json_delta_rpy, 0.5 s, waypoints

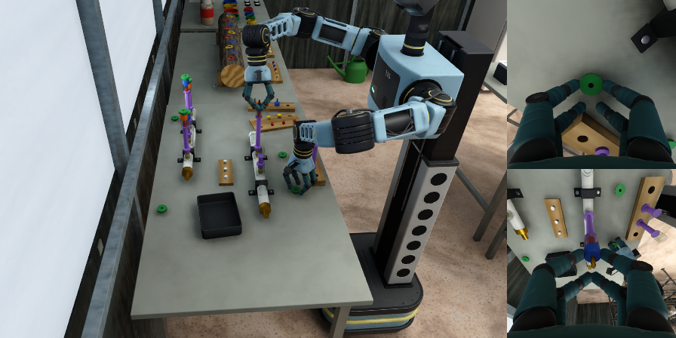R 506 -33 259, -5 26 -96, -100 0 5, 17, tips 19 -15 129, 19 18 131, -19 5 126, -19 -4 126. L 374 90 18, 0 0 -100, 71 -71 0, 28, tips 18 21 130, 19 -23 131, -19 -16 129, -19 14 129. Base. Camera 637 1142 904, -8 -79 -61, -100 8 2

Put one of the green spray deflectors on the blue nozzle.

{"right": {"position": {"x": -0.9, "y": 0.7, "z": -0.4}, "rotation": {"roll": -0.7, "pitch": 0.3, "yaw": -0.1}, "grip": 0.22, "thumb": {"thumb_x": 0.0, "thumb_y": -5.0, "thumb_z": 0.4}, "index": {"index_x": 0.0, "index_y": 5.0, "index_z": 0.5}, "middle": {"middle_x": 0.0, "middle_y": 5.0, "middle_z": 0.6}, "ring": {"ring_x": 0.0, "ring_y": -4.8, "ring_z": 0.6}}, "left": {"position": {"x": 1.1, "y": -2.1, "z": 8.6}, "grip": 0.24, "thumb": {"thumb_x": 0.0, "thumb_y": -1.0, "thumb_z": 0.0}, "index": {"index_x": 0.0, "index_y": 0.6, "index_z": 0.0}, "middle": {"middle_x": 0.0, "middle_y": -5.4, "middle_z": 1.2}, "ring": {"ring_x": 0.0, "ring_y": 5.9, "ring_z": 1.7}}, "base": {"forward": 0.0, "left": -0.3, "turn_left": 0.0}}
